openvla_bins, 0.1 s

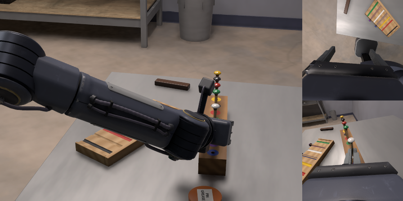R 133 53 1077, 34 -3 94, 93 16 -33, 4. L -131 -301 1253, 1 89 45, -14 45 -88, 110. Camera 607, -1 -89 -45

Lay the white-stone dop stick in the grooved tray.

128 124 126 128 128 128 1 128 128 128 128 128 128 255
